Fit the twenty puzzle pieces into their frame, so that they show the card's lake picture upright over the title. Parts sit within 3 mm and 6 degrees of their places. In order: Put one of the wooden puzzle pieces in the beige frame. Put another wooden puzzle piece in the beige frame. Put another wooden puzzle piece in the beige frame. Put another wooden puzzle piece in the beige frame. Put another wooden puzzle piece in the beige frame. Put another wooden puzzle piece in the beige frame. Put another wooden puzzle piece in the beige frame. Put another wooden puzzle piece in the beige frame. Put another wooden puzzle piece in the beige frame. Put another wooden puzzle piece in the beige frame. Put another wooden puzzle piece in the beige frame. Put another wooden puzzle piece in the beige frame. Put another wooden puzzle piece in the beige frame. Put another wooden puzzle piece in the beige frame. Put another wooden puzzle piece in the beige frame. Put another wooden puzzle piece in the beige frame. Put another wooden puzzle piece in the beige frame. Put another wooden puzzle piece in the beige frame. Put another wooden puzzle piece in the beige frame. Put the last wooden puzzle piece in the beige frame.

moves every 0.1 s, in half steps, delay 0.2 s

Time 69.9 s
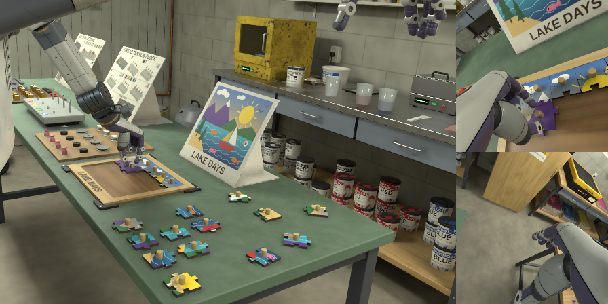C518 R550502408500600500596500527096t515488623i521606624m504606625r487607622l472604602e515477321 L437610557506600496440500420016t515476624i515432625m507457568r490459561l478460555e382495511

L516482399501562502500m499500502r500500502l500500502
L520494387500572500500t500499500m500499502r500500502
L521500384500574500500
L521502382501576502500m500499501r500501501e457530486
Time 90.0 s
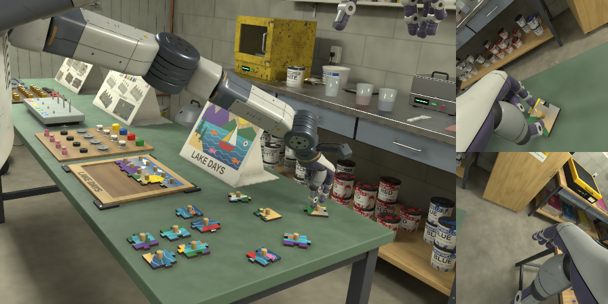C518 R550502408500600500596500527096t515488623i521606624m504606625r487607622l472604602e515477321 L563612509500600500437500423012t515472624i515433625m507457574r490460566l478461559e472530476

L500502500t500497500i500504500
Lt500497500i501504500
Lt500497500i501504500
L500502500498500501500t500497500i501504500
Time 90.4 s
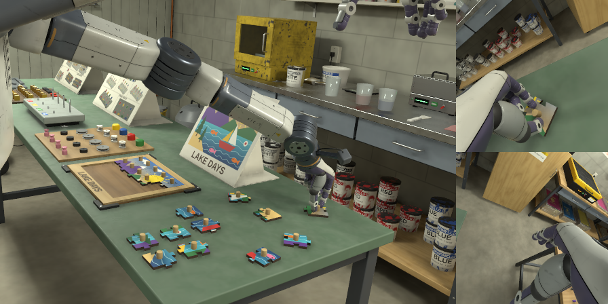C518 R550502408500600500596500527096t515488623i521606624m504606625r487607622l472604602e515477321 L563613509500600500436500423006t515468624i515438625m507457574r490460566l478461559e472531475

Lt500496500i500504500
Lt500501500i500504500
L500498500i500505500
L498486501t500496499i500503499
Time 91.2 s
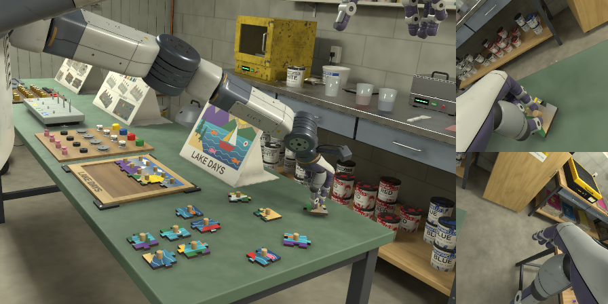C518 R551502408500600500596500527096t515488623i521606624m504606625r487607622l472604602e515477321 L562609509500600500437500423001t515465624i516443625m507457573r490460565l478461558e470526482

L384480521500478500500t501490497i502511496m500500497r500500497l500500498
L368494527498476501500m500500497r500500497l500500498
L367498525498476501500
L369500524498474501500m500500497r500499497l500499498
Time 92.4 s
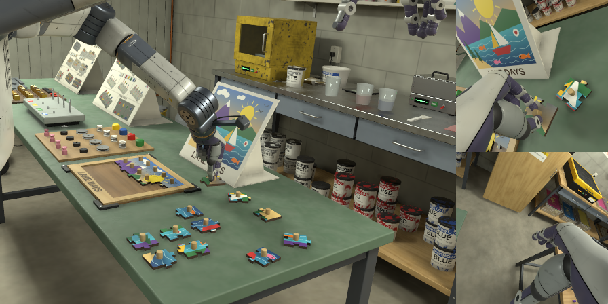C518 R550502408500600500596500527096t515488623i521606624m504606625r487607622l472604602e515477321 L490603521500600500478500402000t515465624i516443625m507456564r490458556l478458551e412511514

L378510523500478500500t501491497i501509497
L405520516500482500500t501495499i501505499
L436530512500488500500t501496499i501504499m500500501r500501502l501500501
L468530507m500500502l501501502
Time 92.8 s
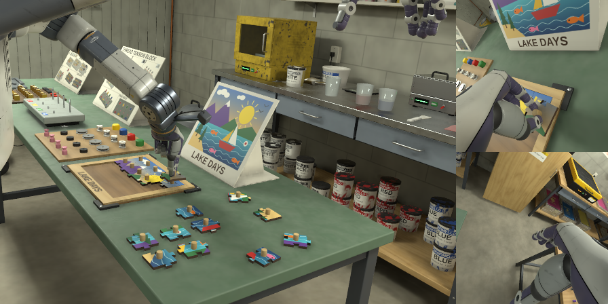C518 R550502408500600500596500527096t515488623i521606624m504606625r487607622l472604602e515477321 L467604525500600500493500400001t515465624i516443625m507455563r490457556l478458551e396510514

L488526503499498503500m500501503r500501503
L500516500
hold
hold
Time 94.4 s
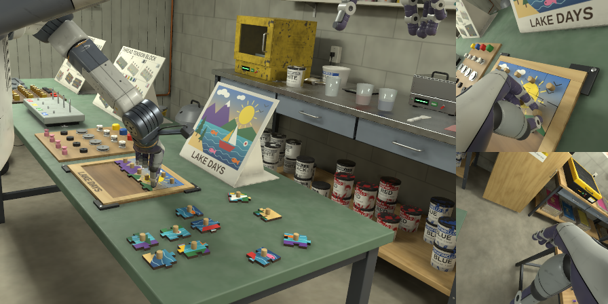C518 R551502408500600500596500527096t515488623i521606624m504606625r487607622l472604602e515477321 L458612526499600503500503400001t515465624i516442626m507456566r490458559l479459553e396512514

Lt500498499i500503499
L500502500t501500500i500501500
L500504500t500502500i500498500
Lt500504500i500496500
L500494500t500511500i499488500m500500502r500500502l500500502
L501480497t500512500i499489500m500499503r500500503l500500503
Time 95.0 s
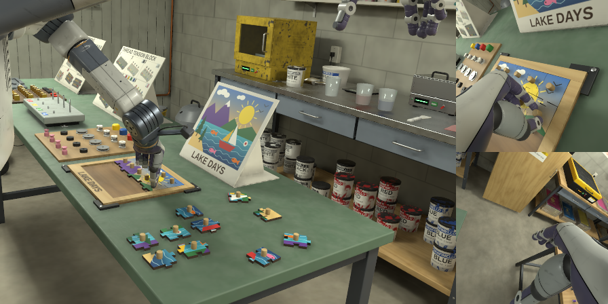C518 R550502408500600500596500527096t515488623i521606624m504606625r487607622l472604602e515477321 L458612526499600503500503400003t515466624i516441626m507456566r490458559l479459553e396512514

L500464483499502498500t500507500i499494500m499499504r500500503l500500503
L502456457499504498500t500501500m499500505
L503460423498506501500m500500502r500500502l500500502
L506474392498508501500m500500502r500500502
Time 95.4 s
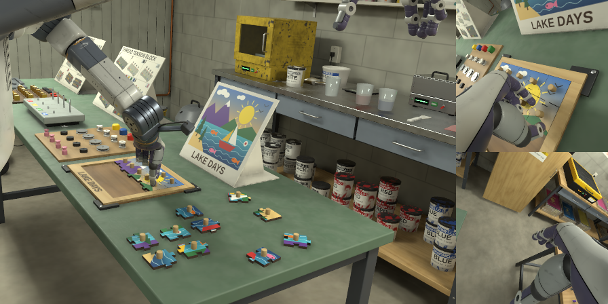C518 R551502408500600500596500527096t515488623i521606624m504606625r487607622l472604602e515477321 L458608524500600502499502400019t515477624i515430626m506456570r490458562l478459556e392511514

L508490373498508501500t500499500m500500502e555506506
L509498368497508499500r500501501l500501501e577512503
L511500370497508499500r500501501
L507502367498510501500m500500501r500501501
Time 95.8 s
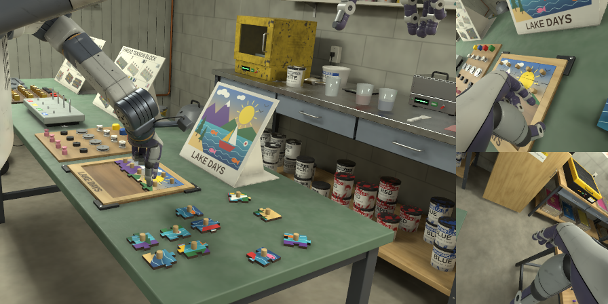C518 R550501408500600500596500527096t515488623i521606624m504606625r487607622l472604602e515477321 L460603502500600502494501400018t515476624i515430626m506456573r490458564l478460558e401512514

L508502369498510501500r500501501l501500501
L508504369498510501500
L507512379498508501500r500500501l501500501
L507522403498506501500e602548455
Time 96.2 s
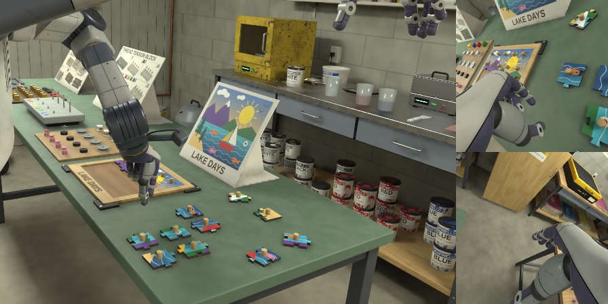C518 R550501408500600500596500527096t515488623i521606624m504606625r487607622l472604602e515477322 L462603475500600501488501401017t515476624i515430626m506456574r490460565l479460559e424519511

L505528436500504500500
L501526470
L499518491
hold
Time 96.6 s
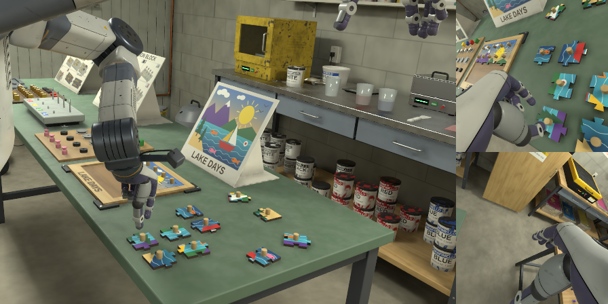C518 R551502407500600500596500527096t515488623i521606624m504606625r487607622l472604602e515477321 L463607458500600501484501401017t515476624i515430626m506456574r490460566l479460560e440528504

hold
hold
hold
L499510498t500496500i500506499
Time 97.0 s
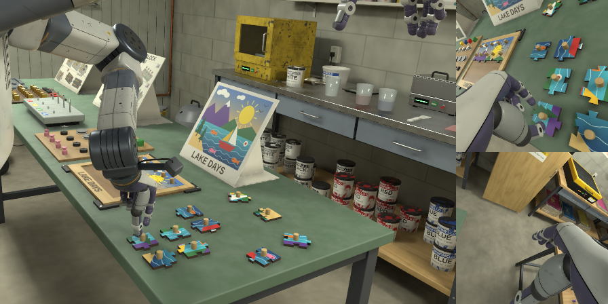C518 R550502408500600500596500527096t515488623i521606624m504606625r487607622l472604602e515477321 L463609457500600501484501401017t515476624i515430626m506456574r490460566l479460560e440528504

L499520498497500499500
L499526498t500496500i500505500
L500522500t500496500i500503500
L500514500i500504500
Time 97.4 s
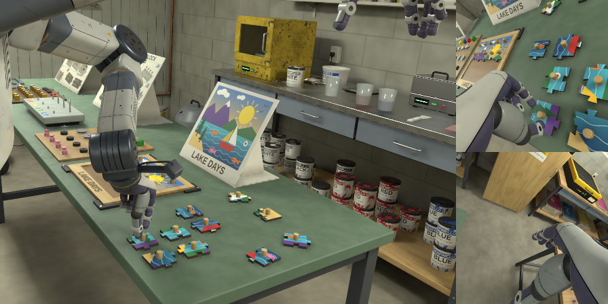C518 R550502408500600500596500527096t515488623i521606624m504606625r487607622l472604602e515477321 L463611457500600500484500401011t515472624i515435625m506456574r490460566l479460560e440530504

Lt499497500i500505500
Lt499496500
Lt500496500i501505500
Lt500496500i500505500
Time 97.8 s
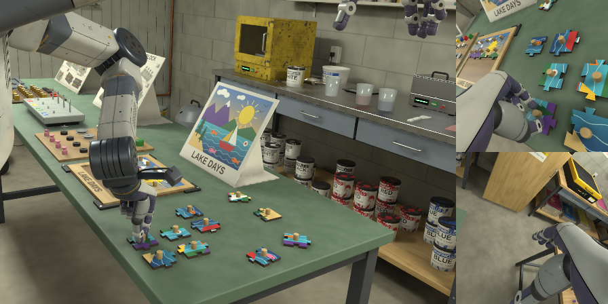C518 R550501408500600500596500527096t515488623i521606624m504606625r487607622l472604602e515477321 L463613457500600500484500401006t515469624i515440626m506456574r490460566l479460560e440530503

Lt500501500i501506500
Li501507500
L500494500t501497499i501505498
L500478500t501491498i501507497m500500499r500500499l500500499
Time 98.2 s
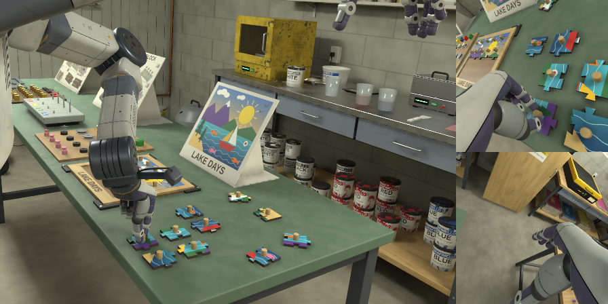C518 R550502408500600500596500527096t515488623i521606624m504606625r487607622l472604602e515477321 L463613457500600500484500401004t515468625i516442627m506456574r490460566l479460560e440530503

L496460515500494500500t501486496i501509496m500500497r500500497l500500497
L484448537500484500500t501486496i502511496
L472456565500472500500i502512496m500500497r500500497l501500497
L461472592500460500500t501488497m500500497r500500497
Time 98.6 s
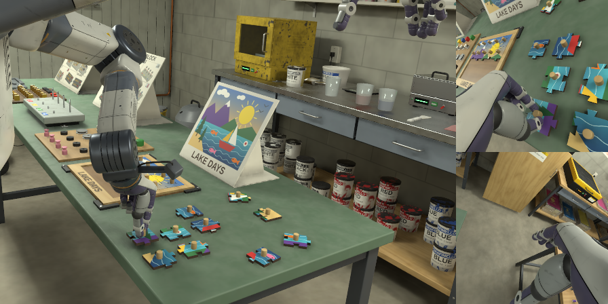C518 R551502408500600500596500527096t515488623i521606624m504606625r487607622l472604602e515477321 L463608459500600499486499401001t515466624i516444626m506456572r490460564l479460558e436526506

L456488610500452500500t501492498i501509497m500500497r500500497l500500498
L452496615500450500500t501495499i501506498m500500497r500500497l500500498
L452500615500450500500m500500497r500499498
L454500614501450502500l500499499
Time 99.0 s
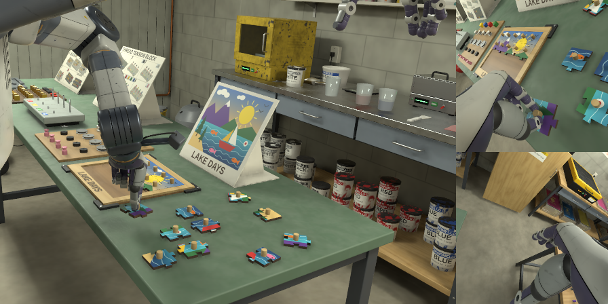C518 R550501408500600500596500527096t515488623i521606624m504606625r487607622l472604602e515477321 L454603478500600499515499401001t515466624i516444626m506456568r490460561l479460555e414518513

L452500615501448502500
L454498614502450499500
L454500614502450499500
L452500615500450500500
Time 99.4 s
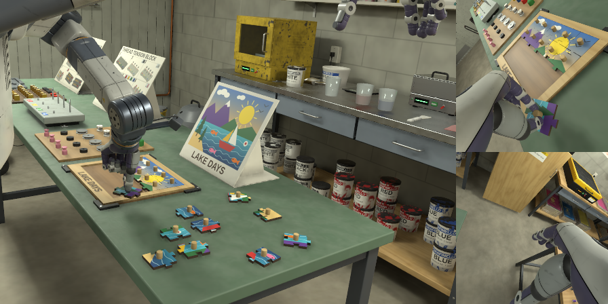C518 R550502408500600500596500527096t515488623i521606624m504606625r487607622l472604602e515477321 L446603498500600499545499410002t515467625i516444626m506456566r490459559l479460554e399513514

L452500615500450500500
L452500615500450500500
L452500615501450502500
L452500615501450502500
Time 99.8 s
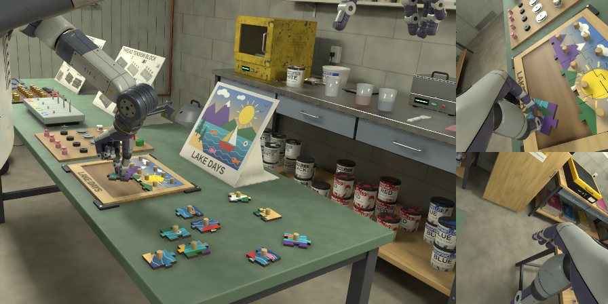C518 R550502408500600500596500527096t515488623i521606624m504606625r487607622l472604602e515477321 L436603521501600499573499431002t515467625i516444626m506456566r490459559l479459554e387509513

L454500614503450501500m500500501
L455504612502450499500t500492498
L460514595500458500500t500491497i501508497m500500499r499499499
L470524573500468500500t501490497i502509497m500500498l500499499
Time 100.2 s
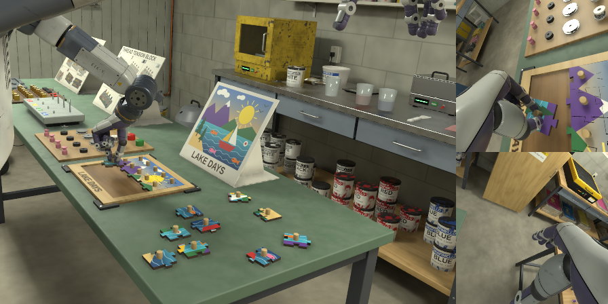C518 R550502408500600500596500527096t515488623i521606624m504606625r487607622l472604602e515477321 L425603547501600500594499465002t515467625i516444626m506456567r490459559l479459554e386509512

L484530545503482501500t501489497i502511496m500500497r500499498l500499498
L494526519t501489497i502512496m500499498r500499498
L498518504t501488496m500499498
L497508499500500500500t501492497i501509497l500500499
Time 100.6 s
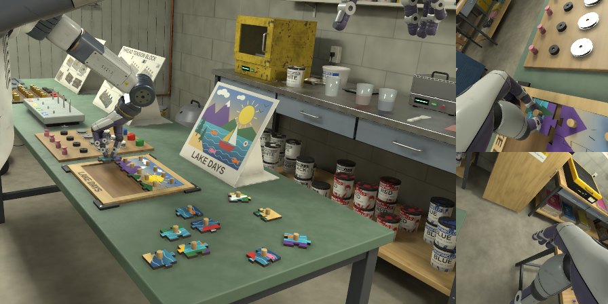C518 R551502408500600500596500527096t515488623i521606624m504606625r487607622l472604602e515477321 L419608560501600500599499484001t515466624i516444626m507456564r490458557l478458552e393512514

L499502498t501495498i501506498m500501500
Lm500501502r500500501l501501501
Lt501494499i501505498m500501503r500501502l501501502
hold
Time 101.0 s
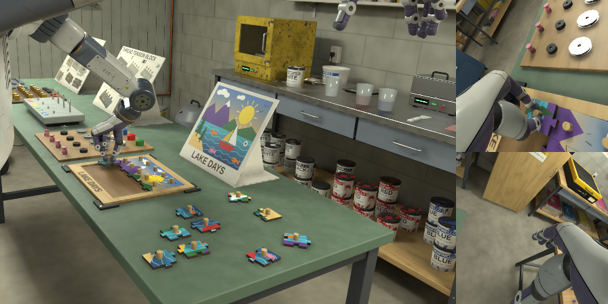C518 R550501408500600500596500527096t515488623i521606624m504606625r487607622l472604602e515477321 L419610560501600500599499484002t515467624i516444626m507455564r490457557l478458551e393512514

L501502497503502505500
L502506496506504508500
L502508496
L502508499
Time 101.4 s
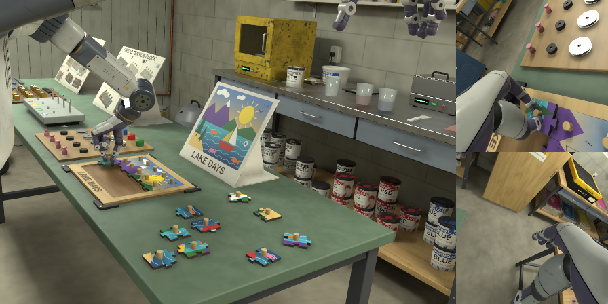C518 R550502408500600500596500527096t515488623i521606624m504606625r487607622l472604602e515477321 L419610560499600501599501484001t515466624i516444626m507456566r490458559l479459553e393512514

L500508500500502500500
L500510500
hold
hold
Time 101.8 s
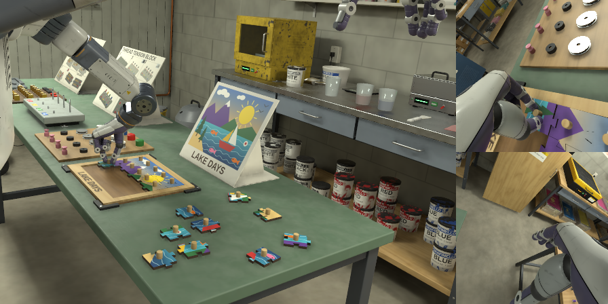C518 R551502408500600500596500527096t515488623i521606624m504606625r487607622l472604602e515477321 L419612559497600503598503482001t515466624i516443626m507456566r490458559l479459553e395513514

Li501507498m500500501r500500501l500500501
Li501506498
hold
Lt500497499i500503499
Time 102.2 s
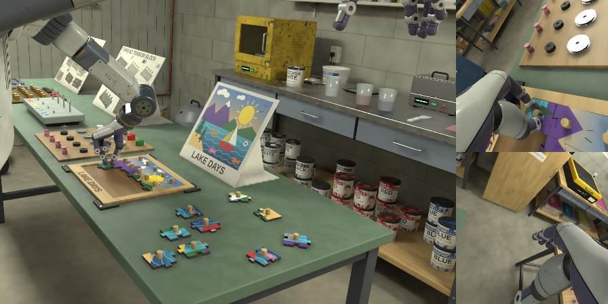C518 R550502408500600500596500527096t515488623i521606624m504606625r487607622l472604602e515477321 L419612559497600503598503481001t515466624i516443626m507456567r490458559l478459554e395513514

L500504500t499500500i499500500m500500499r500500499l500500499
Lt500502500i500498500
Lt500505500i500496500
L500496500t500511500i499488499m500500502r500500502l500500502
L502480499t500514500r500500503l501502503
L515464490500508500500t500509500m500500502r500500504l501502503
L535454474499518498500t500501500i500498500m500500502l501501503
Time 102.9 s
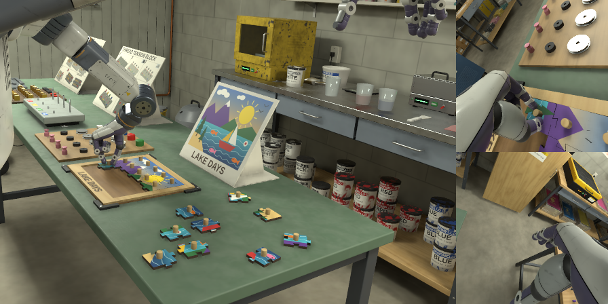C518 R550502408500600500596500527096t515488623i521606624m504606625r487607622l472604602e515477321 L419612559497600503598503481013t515473624i515435625m507456567r490459560l478460554e395513514

L564460452499530498500t500497500m500500502r500500502
L588474433500542500500m500500502r500500502l500500502
L604490422500550500500m500500502
L610498420500552500500m500500502r500501501l500500501
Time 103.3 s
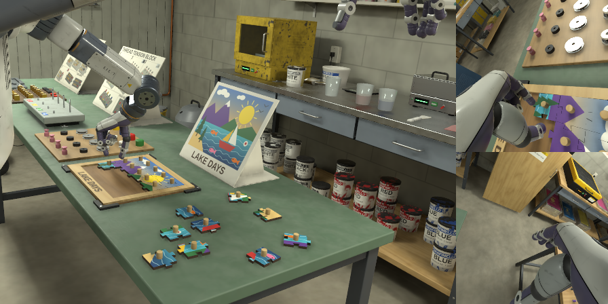C518 R550501408500600500596500527096t515488623i521606624m504606625r487607622l472604602e515477321 L426604554498600502596502470019t515477624i515430625m507456570r490459563l479461558e391511513

L610502420497552499500m500500502r500501501
L611500418497552499500m499500502r500501501
L609500419499552498500e563510501
L609500419499554498500m500500502
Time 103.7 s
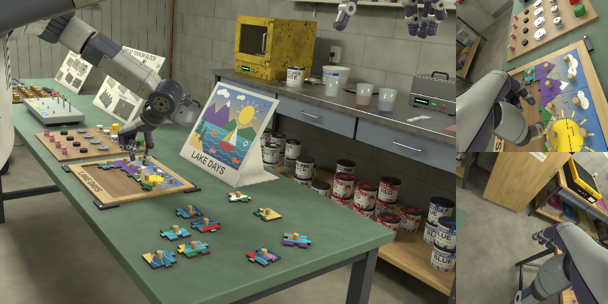C518 R551502408500600500596500527096t515488623i521606624m504606625r487607622l472604602e515477321 L450603537499600502576502435018t515476624i515430625m507456572r490460565l479461559e401514514

L609500419500554500500
L609502419498554501500
L609502419497552499500
L609500419497552499500
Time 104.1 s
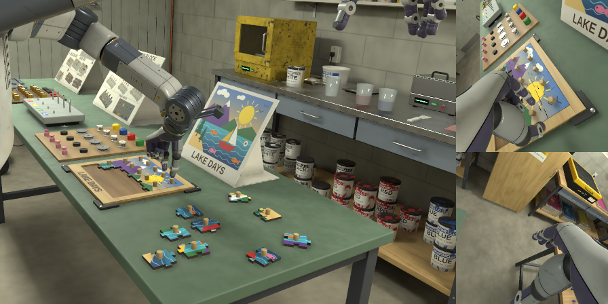C518 R550501408500600500596500527096t515488623i521606624m504606625r487607622l472604602e515477321 L473603520500600502547502412017t515476624i515430625m506456574r490460566l479461559e416516513

L611500418499552498500
L611500418500554500500
L609500419500552500500e581504469
L607500420499552498500
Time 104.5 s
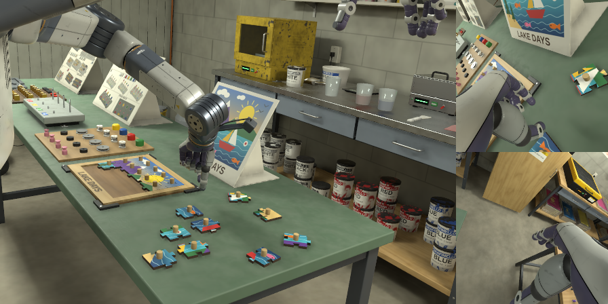C518 R550501408500600500596500527096t515488623i521606624m504606625r487607622l472604602e515477321 L496603504500600501512501401017t515476624i515430625m506456574r490460566l479461559e433519509

L609500421499552498500
L609500419498554501500
L609500419500554500500
L611504418500554500500
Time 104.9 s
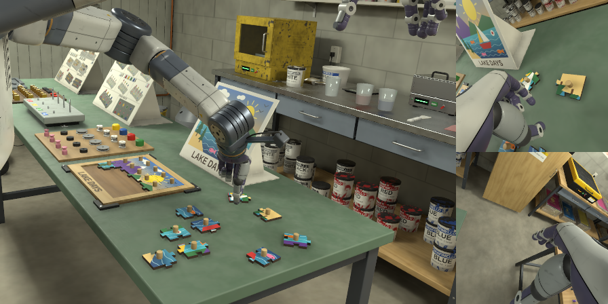C518 R551502408500600500596500527096t515488623i521606624m504606625r487607622l472604602e515477321 L518603488500600500475500403017t515476624i515430625m506456574r490460566l479461559e448520501

L597512429499546498500
L579520442499538498500
L552526462499524498500
L524524481499512498500
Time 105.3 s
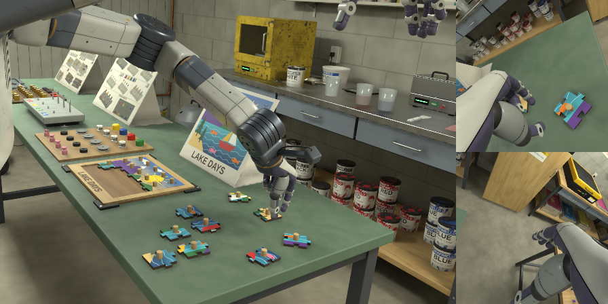C518 R551502408500600500596500527096t515488623i521606624m504606625r487607622l472604602e515477321 L539604473500600500443500418017t515476624i515430625m506456574r490460566l479461559e461522492

L507518496
hold
hold
hold
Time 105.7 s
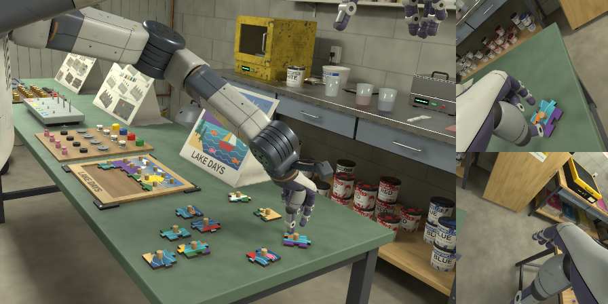C518 R550502408500600500596500527096t515488623i521606624m504606625r487607622l472604602e515477321 L544609469500600500436500423017t515476624i515430625m506456574r490460566l479461559e463524489

L500510500t500496500i500504500
L500520500
L499526498t500496500i500504500
L499524498t500496500i500504500
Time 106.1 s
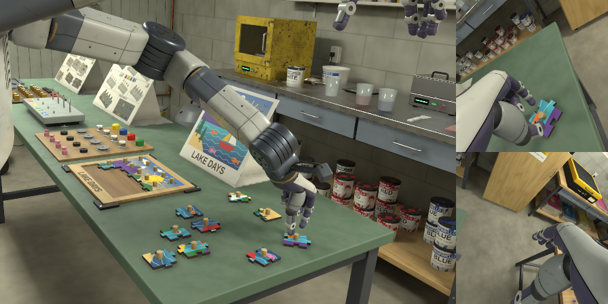C518 R550502408500600500596500527096t515488623i521606624m504606625r487607622l472604602e515477321 L544610469500600500436500423014t515474624i515432625m506456574r490460566l479461559e463525489

L498514501i500504500
Lt500497500i500504500
Lt500497500i500504500
L500502500t500496500i500504500
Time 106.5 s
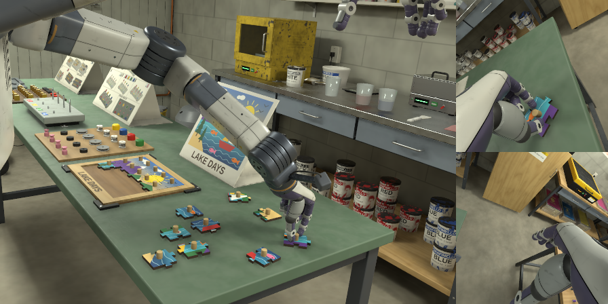C518 R550502408500600500596500527096t515488623i521606624m504606625r487607622l472604602e515477321 L544613469500600500437500423007t515469624i516437625m506456574r490460566l479461559e464527488

Lt500496500i501505500
Lt500501500i501505500
Li501506500
L500494500i501506500
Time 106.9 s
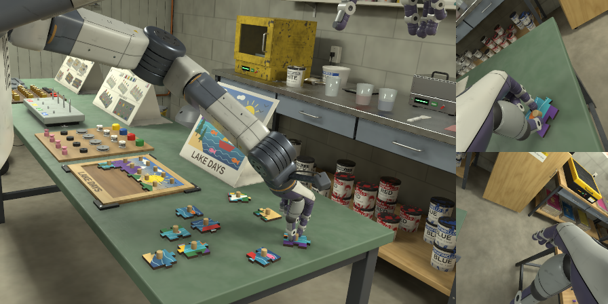C518 R550501408500600500596500527096t515488623i521606624m504606625r487607622l472604602e515477321 L544613469500600500437500423003t515467625i516442626m506456574r490460566l479461559e464527488

L498478501t500495499i500503499m500500499
L488460511500492500500t501489497i501506497m500500498r500500498l500499499
L466448525500480500500t501485496i501509496m500500497r500500497l501500497
L439454542500466500500t501488497i502510496m500500497l501499497
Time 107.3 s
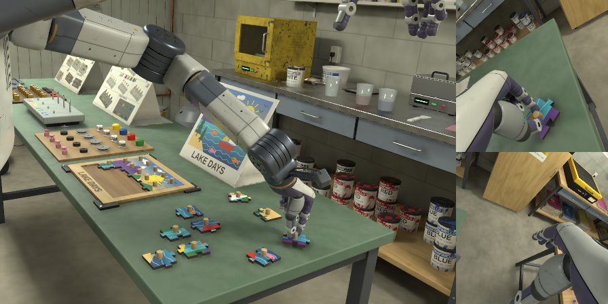C518 R551502408500600500596500527096t515488623i521606624m504606625r487607622l472604602e515477321 L544611469500600500437500423003t515468624i516445626m506456574r490460565l479461559e463526488

L415470560500452500500i502511496m500500497r500500497
L400488570499442503500m500500497r500500497l500500498
L395498576499438503500m500500497l500500498
L394502575501438502500m500500497r500500497l500500498
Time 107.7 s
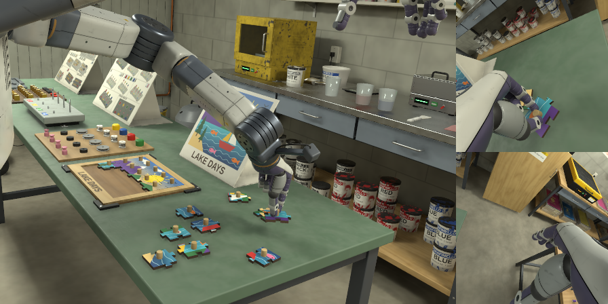C518 R550501408500600500596500527096t515488623i521606624m504606625r487607622l472604602e515477321 L530603478501600500459500409001t515466624i517444626m506456570r490460562l479460556e457522496

L394502575501438502500e438494537
L394500575500438500500m500500497r500499497l500499498e437490535
L392502576500438500500
L394502575499438503500m500500497l500499498
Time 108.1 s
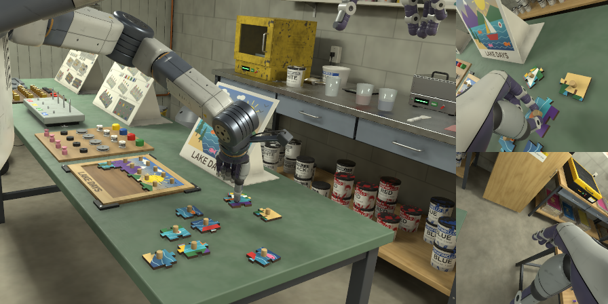C518 R551501408500600500596500527096t515488623i521606624m504606625r487607622l472604602e515477321 L506603495501600500507500400001t515466624i517444626m507456566r491460558l479460553e441520505

L394500575499438503500m500499498r499499499l500499499
L395500574501438502500
L394500575500438500500t501491497i501510496m500499499r499498499
L394500575500438500500t501494499i500506498
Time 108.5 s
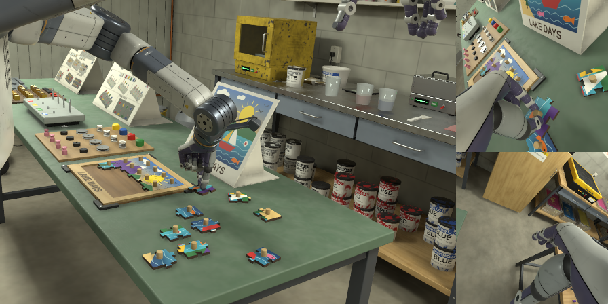C518 R551502408500600500596500527096t515488623i521606624m504606625r487607622l472604602e515477321 L485603510501600500548500412001t515466624i517444626m507455563r490458556l478459551e426519511

L394500575498440501500t501495499i500505498m500501501r500500501l500500501
L394500575499440503500m500501503r500501502l501501502
L395500574501440502500r500501502
L396500575500438500500m500500502r500500502
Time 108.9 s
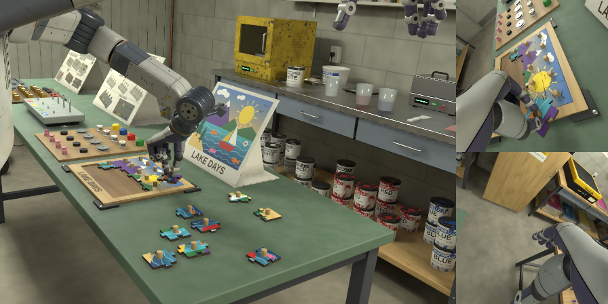C518 R550501408500600500596500527096t515488623i521606624m504606625r487607622l472604602e515477321 L463603525500600500580500440002t515467625i516444625m507456564r490458557l478459552e411516514

L396500575500438500500
L395502574500440500500
L396506571501442502500
L412512562501448502500
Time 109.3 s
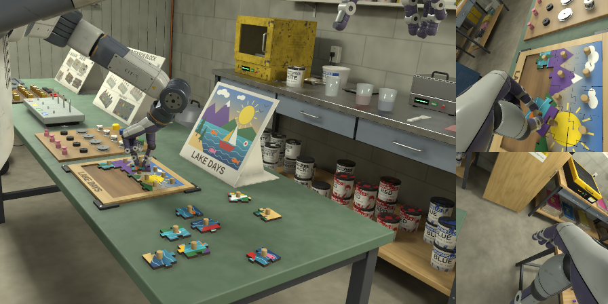C518 R550502408500600500596500527096t515488623i521606624m504606625r487607622l472604602e515477321 L441603539500600500598500479002t515467625i516444625m507456566r490458559l479459553e399513514

L435524547500462500500
L461530529500476500500t501493498i501506498
L482530512t501492498i501507498m500500499r500500499
L497520502t501495499i501505499
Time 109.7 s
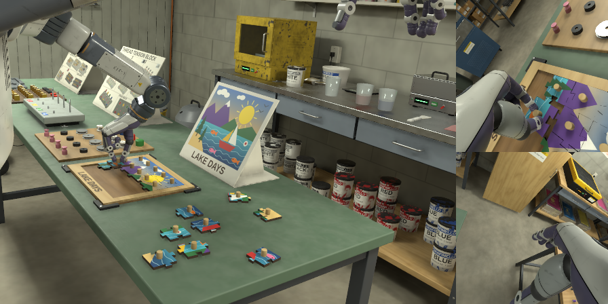C518 R550501408500600500596500527096t515488623i521606624m504606625r487607622l472604602e515477321 L428606549500600500600500506002t515466625i516444625m507456566r490458559l479459553e396513514

Lm499500500
Li501506498m500500501r500500501
L500500500t500495498l500500501
hold
